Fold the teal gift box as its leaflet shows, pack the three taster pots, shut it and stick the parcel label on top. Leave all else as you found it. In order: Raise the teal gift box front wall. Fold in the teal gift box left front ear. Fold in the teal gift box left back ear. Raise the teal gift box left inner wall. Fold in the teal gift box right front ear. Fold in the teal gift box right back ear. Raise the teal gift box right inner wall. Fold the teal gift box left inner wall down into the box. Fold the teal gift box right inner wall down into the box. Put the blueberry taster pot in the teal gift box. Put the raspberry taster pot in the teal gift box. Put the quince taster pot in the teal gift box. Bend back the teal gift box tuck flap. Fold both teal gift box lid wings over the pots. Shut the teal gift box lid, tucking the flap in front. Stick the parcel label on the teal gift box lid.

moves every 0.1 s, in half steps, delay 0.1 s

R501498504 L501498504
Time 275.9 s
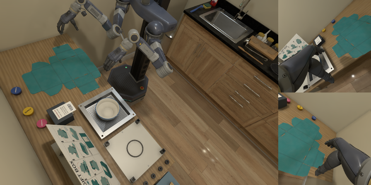C554 R412699498500600500418500442096t515488623i521606624m504606625r487607622l472604602e491696513 L496698432500600500582500557096t515512623i521394624m504394625r487393622l472396602e582688428

R501494504 L501494504
R500484502e498484500 L500482502e498484500
R500470502e500470500 L500468502e500470500
R501456504e498460500 L501456504e498460500
R501446504e496452501 L501446504e496452499
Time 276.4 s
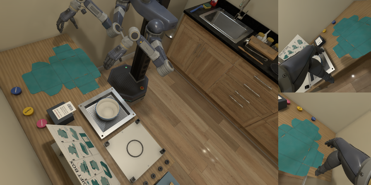C554 R412693498500600500418500442096t515488623i521606624m504606625r487607622l472604602e491690513 L496692431500600500582500557096t515512623i521394624m504394625r487393622l472396602e581682428

R501448504e496452501 L501448504e496452499
R501454504e500456500 L501454504e498456500
R500456502e500456500 L500456502e500458500
R500454502e500456500 L500454502e498456500
R502456502e500456500 L501454504e498456500
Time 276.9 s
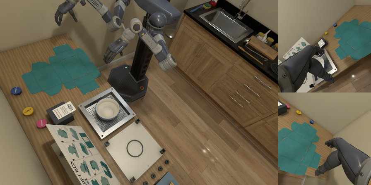C554 R412680498500600500418500443096t515488623i521606624m504606625r487607622l472604602e491676513 L496678431500600500582500557096t515512623i521394624m504394625r487393622l472396602e581669427

R501456504e500456500 L501454504e500456500
R501462504e500460500 L501462504e502462500
R501474504e502472502 L502474502e502472502
R500488502 L500488502
hold
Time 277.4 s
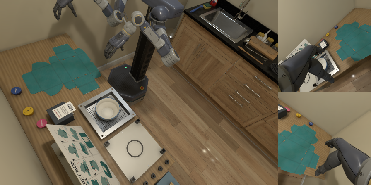C554 R412671498500600500418500442096t515488623i521606624m504606625r487607622l472604602e491668513 L496670431500600500582500557096t515512623i521394624m504394625r487393622l472396602e582660428

hold
hold
hold
hold
Le477526497
Le451556497
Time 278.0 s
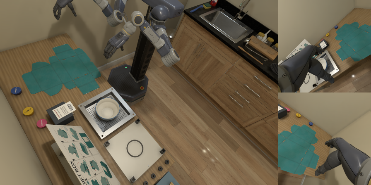C554 R412671498500600500418500442096t515488623i521606624m504606625r487607622l472604602e491668513 L496670431500600500582500558096t515512623i521394624m504394625r487393622l472396602e580662427

Le439566498
L501498504e436562503
Le434556507
Le447542509
hold
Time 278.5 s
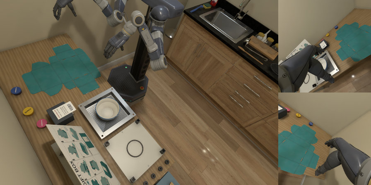C554 R412671498500600500418500443096t515488623i521606624m504606625r487607622l472604602e491668513 L496670432500600501582500557096t515512623i521394624m504394625r487393622l472396602e564678428

hold
hold
hold
R499500506
R492502513498504502500e490512503
R481504523499508506500e477528509
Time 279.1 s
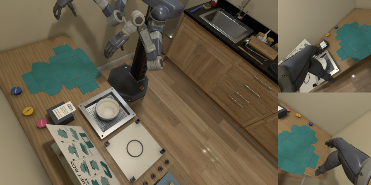C554 R411672499499600500418499443096t515488623i521606624m504606625r487607622l472604602e490669513 L496670431500600500582500557096t515512623i521394624m504394625r487393622l472396602e563678429

R472506530499510508500e462542517
R469508537497512508500e451556527
R468514543497512510500e448566535
R468522545500510512500e448572546
R472530546502510512500e447578558
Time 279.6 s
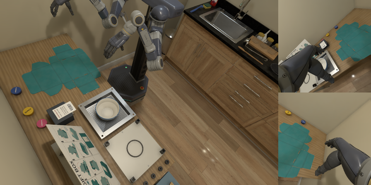C554 R403675507491600500413492452096t515488623i521606624m504606625r487607622l472604602e478685521 L496670432500600500582500557096t515512623i521394624m504394625r487393622l472396602e563678429

R480540545503506508500e449582572
R490554544505502503500e457582581
R502564542504500499500e468580587
R515576538505496495500e479576594
R527582533505492491500e493570594
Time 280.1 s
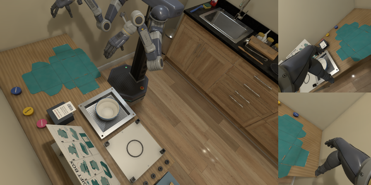C554 R400689519486599504412490454096t515488623i521606624m504606625r487607622l472604602e468707544 L496670432500600500582500557096t515512623i521394624m504394625r487393622l472396602e563678429

R538586529504492485500e504560590
R548586528503492481500e513550583
R554580523503490479500e520542572
R555570519501490480500e522534559
R551556517501494482500e523526547
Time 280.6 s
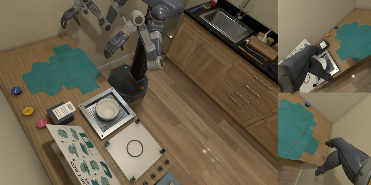C554 R413712526501600508416505446096t515488623i521606624m504606625r487607622l472604602e472721566 L496670432500600500582500557096t515512623i521394624m504394625r487393622l472396602e563678429

R542542512500496484500e519516536
R531528508500496488500e513510522
R517514506e506506511
R506504503
hold
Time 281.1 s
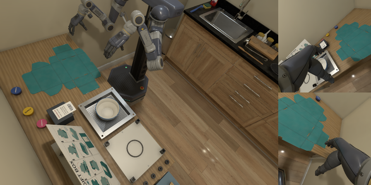C554 R422721528511599508419514444096t515488623i521606624m504606625r487607622l472604602e475724572 L496670432500600500582500557096t515512623i521394624m504394625r487393622l472396602e563678429

hold
hold
R500498502
hold
R501498504
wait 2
L489538512502500498500e519510503
L477578521503500495500e541512506
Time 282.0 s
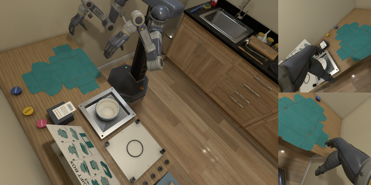C554 R422721528511599508418514444096t515488623i521606624m504606625r487607622l472604602e475724572 L495673432501600501582499557096t515512623i521394624m504394625r487393622l472396602e565679429

L473592524503500494500e547504504
R502498502 L475590526503500495500e537500505
L475590526503500495500e517514508
L473590524503500495500e498534512
R500500502 L473590524503500495500e488544516
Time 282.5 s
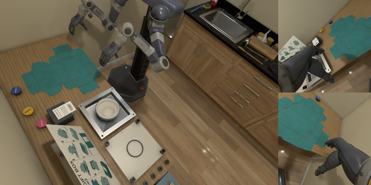C554 R422721528511599508418514444096t515488623i521606624m504606625r487607622l472604602e475724572 L488699439507600504582492557096t515512623i521394624m504394625r487393622l472396602e572683431

L473590524503500495500e486542518
L473588526503500495500
L477582523503502495500
L486550514
L497516506
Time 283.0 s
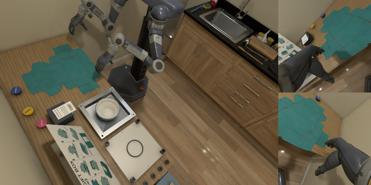C554 R422721528511599508418514444096t515488623i521606624m504606625r487607622l472604602e475724572 L481721444511599508582487556096t515512623i521394624m504394625r487393622l472396602e569693436

hold
L502496502500500500500
hold
B501499501
B508496505
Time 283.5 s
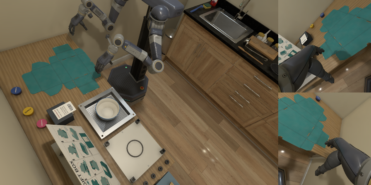C554 R422721528511599508419514444096t515488623i521606624m504606625r487607622l472604602e475724572 L481721444511599508582487556096t515512623i521394624m504394625r487393622l472396602e569693436

B521489514
B534483522
R490506499500500498500 B541479527
B540479526
B533483521
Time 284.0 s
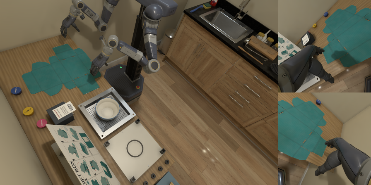C554 R404722515511599509423514437096t515488623i521606624m504606625r487607622l472604602e455724563 L470721436511599509577486563096t515512623i521394624m504394625r487393622l472396602e558693435

B520490513
hold
L512496502
hold
hold
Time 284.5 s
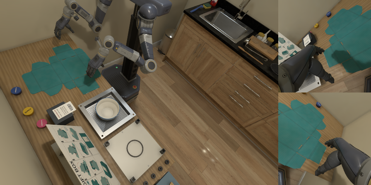C554 R401720511510599509425514436096t515488623i521606624m504606625r487607622l472604602e449724560 L469720434510599508575487564096t515512623i521394624m504394625r487393622l472396602e556693434

hold
hold
hold
hold
hold
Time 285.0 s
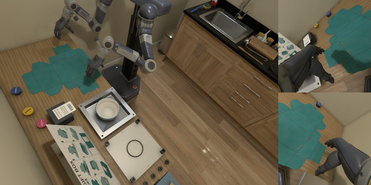C554 R400721511510599509425514436096t515488623i521606624m504606625r487607622l472604602e449724560 L468721434510599509575487564096t515512623i521394624m504394625r487393622l472396602e556693434

hold
R478528487502502498500 L472528484502502498500
R458556472503502495500 L445556465503504495500
R451568464503504495500 L436568458503504495500
R451566464501504496500 L435568456503502495500e447500495
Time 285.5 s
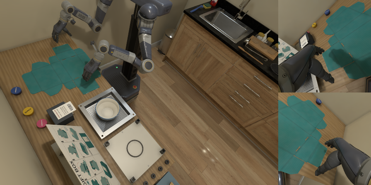C554 R393731506513598511424518437096t515488623i521606624m504606625r487607622l472604602e448724559 L459731427513599511576483562096t515512623i521394624m504394625r487393622l472396602e549695434

R453564466501504496500 L438566458503502495500e443496496
R455558470502504498500 L442558462502504498500e443498500
R473536481502502500500 L465536479502502500500
R491512495500500500500 L489510493500500500500
hold
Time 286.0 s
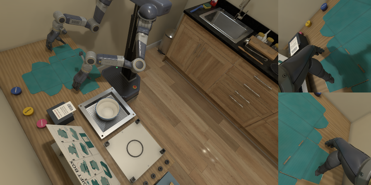C554 R384743499517598513423521439096t515488623i521606624m504606625r487607622l472604602e445722557 L447743419517598513577478560096t515512623i521394624m504394625r487393622l472396602e538694433

hold
hold
hold
hold
R500500500
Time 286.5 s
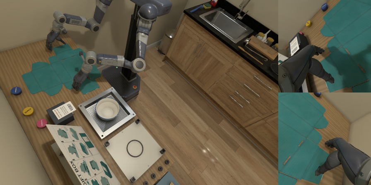C554 R384743499517598513423521439096t515488623i521606624m504606625r487607622l472604602e445722557 L447743419517598513577479560096t515512623i521394624m504394625r487393622l472396602e538694433

hold
hold
R503524504 L503526504
R505550503 L505550503
R505548503 L505546503
R505530505 L505530505
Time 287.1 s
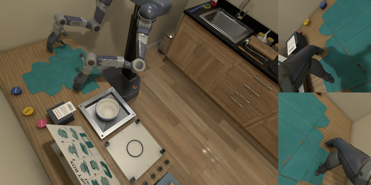C554 R384750499517598513423521439096t515488623i521606624m504606625r487607622l472604602e448723559 L448750420517598513577479560096t515512623i521394624m504394625r487393622l472396602e538698436

R514518512 L514516510
R523516519 L525514519
R532516526 L534514528e529510506
R539514533505498495500m500493503 L543512536503498495500m500508503e536512509
R546512538505496493500m500489504 L552512543505496495500m500511504e538518515
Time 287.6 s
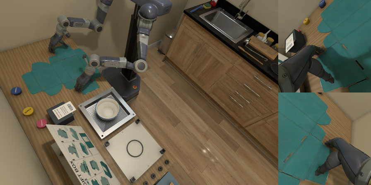C554 R388751503513599511423517439096t515488623i521606624m504615622r487607622l472604602e454726563 L452751423514598510577483561096t515512623i521394624m504385622r487393622l472396602e546701438

R548512540m500486504 L557510547505496493500m500514504
R550512542505498493500m500484504 L559510548505496493500m500516504
R548512540505496493500m500484504 L557512547m500516504
R543514536m500485503 L552512543507496493500m500515503
R537510531505498491500m500486502 L543508536m500515503e526506513
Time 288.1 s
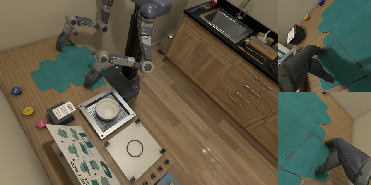C554 R400751512512599511425516436096t515488623i521606624m504609625r487607622l472604602e465730571 L465751434512599510576484563096t515512623i521394624m504390625r487393622l472396602e558707445

R523496519m500486502 L523494521e508494497
R510480501 L505474505m500512502e489484481
R522462471503498495500m501497501 L493444491503502495500m500502500
R548458451500496500500m500507499 L488426486502504500500m500492499
R569472446496492503500m500510499 L487438480499512506500m500490498
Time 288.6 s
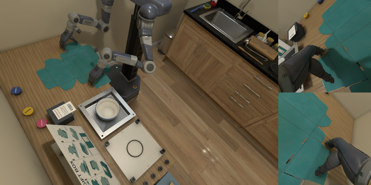C554 R406746510515598513426520435096t515488623i521606624m504597627r487607622l472604602e463729569 L468743436515598513575480563096t515512623i521394624m504403627r487393622l472396602e557702441

R582488450493490505500 L487462476497520510500
R586502454491486507500m500504499 L486482470498526512500m500497499
R588510453489484510500 L485494464498528514500
R588512453489482510500 L485500464498530516500
R589512455489482510500 L485502464499530518500e518494501
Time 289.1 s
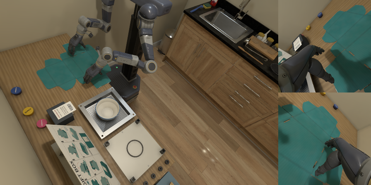C554 R429745496507600507434510426096t515488623i521606624m504606625r487607622l472604602e470730575 L464736428507599509589490545096t515512623i521394624m504394625r487393622l472396602e560700440

R587512456489482510500 L487500463497530519500
R581512459489484508500 L487500463496532517500
R551508477492490503500 L485500464496530517500
R518502496 L483500464496530517500
L485500464496532517500
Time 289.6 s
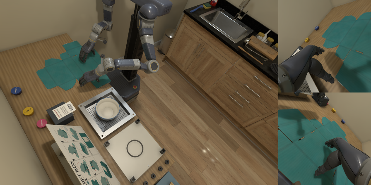C554 R448748486500600499444499417096t515488623i521606624m504606625r487607622l472604602e472730578 L459736417493600507598506517096t515512623i521394624m504394625r487393622l472396602e561698439

L485500464496532517500
L485500464496530517500
L485500464496530517500
L485500466496532517500
L485500464496532517500
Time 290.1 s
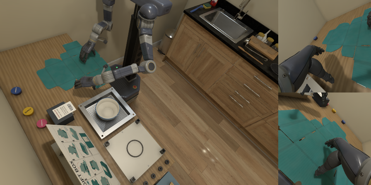C554 R448748486500600499444499417096t515488623i521606624m504606625r487607622l472604602e472730578 L454737406479597508597522488096t515512623i521394624m504394625r487393622l472396602e553698437

L485500464496530517500
L485498466496528517500
L491498481497518510500
L497498496
hold
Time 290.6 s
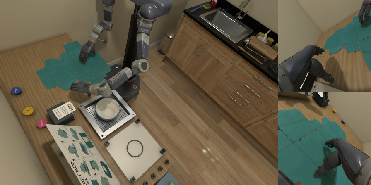C554 R447748486500600499444499417096t515488623i521606624m504606625r487607622l472604602e472730578 L450737398469594513588533466096t515512623i521394624m504394625r487393622l472396602e541694433

hold
hold
hold
L501498504
hold
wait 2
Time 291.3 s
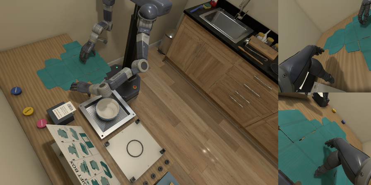C554 R448748486500600499444499417096t515488623i521606624m504606625r487607622l472604602e472730578 L450736398470594512588533466096t515512623i521394624m504394625r487393622l472396602e542694433

Lt505497501i500498499m500499500
Lt533476502i501491496m500492499r500497499
Lt556446489i503475486m500475494r499488496l498496497
Lt551421469i505466476m500462484r497476488l494493495
Lt513414454i505473478m500466480r496473484l491487489
Lt485438463i503486486m501484488l491485486
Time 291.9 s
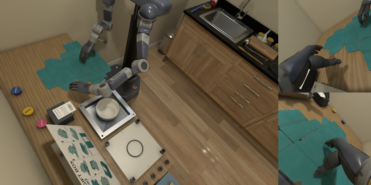C554 R448748486500600499444499417096t515488623i521606624m504606625r487607622l472604602e472730578 L450736398470594512588533466067t580445603i525366608m504360614r485374613l468393600e542694434

Lm501492492r498490491l494489490
Lt489490495r499493493l497494493
Lt493496499m500497497r499494494
R500506502t500505501i500495501m500495500r500495500l500497502 L500508502l499498497
R500518502 L498526502t496498499l499497497
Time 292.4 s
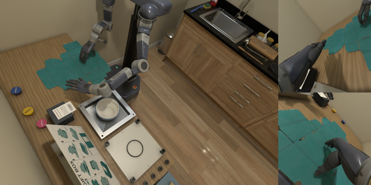C554 R448748486500600499444499417096t515488623i521606624m504606625r487606622l472604602e473730579 L450737398470594512588533466029t558398576i527360601m505347602r482355598l461379588e542695434

R503526504498502502500t500506501i500494501m500495500r500495500l500497502 L496538503e486502502
R503528506t500504501i500498500m500499500r500496500l500497502 L496542501r500500499
R505522507495500507500t500509502i500495501m500498501 L496540499
R505512507488500514500t500503500i500499500m500499500 L496542501
R507510509484500518500t500507501i500498500m500497500 L496540501
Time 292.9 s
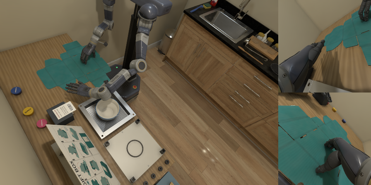C554 R448753486496600496444494418089t515495625i521597626m504601625r488599622l472598606e476729585 L449748397469594512588533466028t555396575i527360601m505347602r482355597l460377585e537696435

R505510509481500523500t500512502i500496501m500496501 L496540501
R505510509479500525500t500513502m500494501 L498532500
R507510509478500527500t500511501m500495500 L498514500r500500501
R505510507478500527500t500510501m500495500
R505512507478500527500
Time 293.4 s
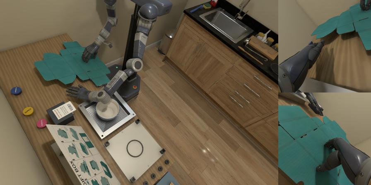C554 R449753487473593477448466422082t515499625i521594627m504599625r488599622l472598606e484726599 L449756397469594512588533466028t555396575i527360601m505347602r482355597l460377585e532696436

R505510505483500521500t500506501i500499500
Rt500503500i500500499m500499500 Lr500500499
Rt501500500i500501499
Rt501499500 Lr500500499
Rt501498500i500502500 Li500497496
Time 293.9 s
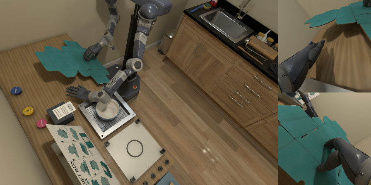C554 R450754488463587468453453426081t514500625i521595626m504597625r488599622l472598606e486724603 L449755397470594512588533466028t555396575i527360601m505347602r482355597l460377585e532696436

hold
Rt501498500i500501500m500500501 L497498506498502500500
Ri500501500 L476498528498504500500
L453498551500508500500
Rt501498499 L444498560500510500500
L445498558500508500500e478502505
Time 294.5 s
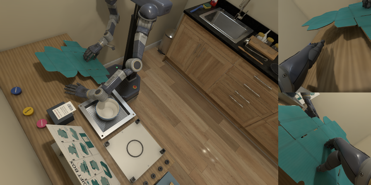C554 R450754488463587468453453426083t514499625i521597626m504597625r488599622l472598606e486724603 L442755404470595513586533462028t555396575i526360601m505347602r482355597l460377585e529698438

L449498554500506500500
L454496547500506500500
L456496546500506500500
R496506501m500501500 L460498544500506500500
R494504499509502491500 L478500529500506502500
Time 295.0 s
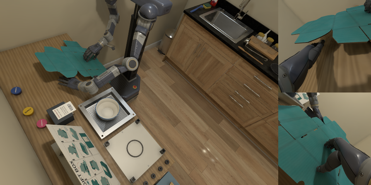C554 R450754488463587468453453426084t514498624i521598626m504597625r488599622l472598606e486724603 L428755418471595515584532457028t555396575i526360601m505347602r482355597l460377585e523699440

R492502497519502479500 L496502515
R491502495525502476500 L503502508500502502500
R491502495525502476500 L503502508500502502500
R492504497525500474500 L503500510500502502500
R492504497526500472500 L503498510500502502500
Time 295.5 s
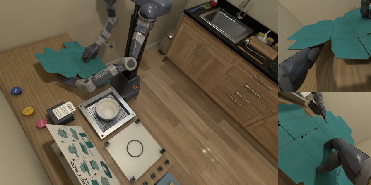C554 R449753487479597484446475420084t515497624i521597626m504596625r488599622l472598606e480728591 L427756421470594516582534454028t555396575i526360601m505347602r482355597l460377585e523700440

R494506497526500472500t500499500 L501498510500502502500
R494510497526500472500t500498500i500501500m500503501 L501500510500502502500
R494514497526500472500m500504501 L501500510500502502500
R496512501520500481500 Lt500499499
Ri501501499m501505501
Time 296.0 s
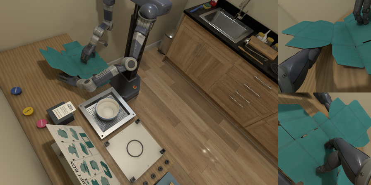C554 R448753486501600504444504418086t515495624i521597626m504595624r488599622l472598606e471730577 L427756423469593518581536453028t554396575i526360601m505347602r482355597l460377585e524701441

Rm501506501 Lt501500499
R500500502500500500500 L500498502t502500499
Rm500507502
hold
Lt502500499
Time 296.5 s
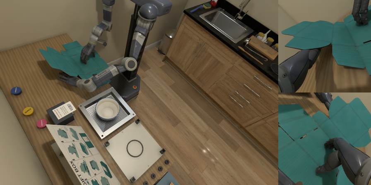C554 R448752486501600504444504418087t515495624i522598625m505597626r488599622l472598606e471730577 L427756423469593518581536453028t556396574i526360601m505347602r482355597l460377585e524701441

Rm499506500
Rm499506500 Lt502501500
Rm500507500 Lt503501500
R498512502509500493500m500507500 Lt501501500
R499520504516500486500 L503498504500502500500
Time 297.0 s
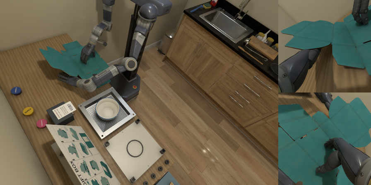C554 R448752486502600505444505418088t515495624i522598625m504598626r488599622l472598606e471730576 L427756423469593518581536453028t557397574i526360601m505347602r482355597l460377585e524701441

R499522504514500486500 L512484512502506502500t501500500
R501524506511500490500m499507500 L526464527503510504500t499499500
Rm499508501 L535456536503512506500
L540456541503512504500
Ri500499501 L542464541500510502500
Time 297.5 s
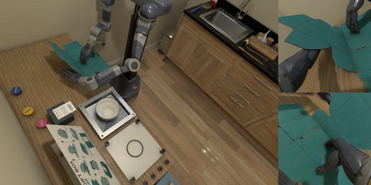C554 R447752485506599508444510418088t515495624i521599625m504597624r488599622l472598606e469730574 L433749430468592522576539448028t554396575i526360601m505347602r482355597l460377585e533704441

Rm499509502 L542474541500508502500t502501498e551514507
Ri499499501 L542484541502508500500
L540492539502508500500t504501498
L537498535500506500500t504501499
Ri500499500 L535502532500504500500t504501500
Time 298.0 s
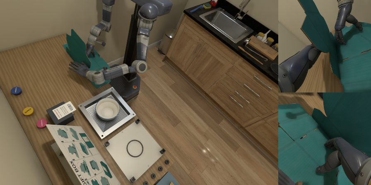C554 R448752485506600508444510418088t515495624i521598626m504597624r488599622l472598606e469730574 L445744440469592524572539443028t554396573i526360601m505347602r482355597l460377585e546709445

Rm499510502 L521500493500500500500
L499496437500492500500
Rm499510502 L495498406500486500500t501501501e484472470
L504504400500482502500t500500501e490474473
R501524508i500501499 L517508401500478502500
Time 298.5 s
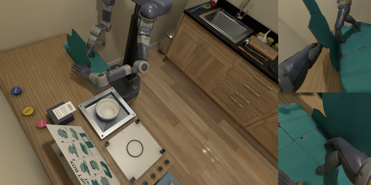C554 R448752485505600508444510418087t515495624i521597626m504597625r488599622l472598606e469730574 L448744429468592522576539448028t556396574i526360601m505347602r482355597l460377585e545706442

Rm499511501 L527510405501476504500t501500500
R501516508i500501500m499512501 L537512416501478504500t502501500
R501504508 L541510430501478504500t501500500
R499496506509496493500 L552504467503480504500t499500500i501497496e545514516
R494490503505490495500 L564496511503484506500e573532542
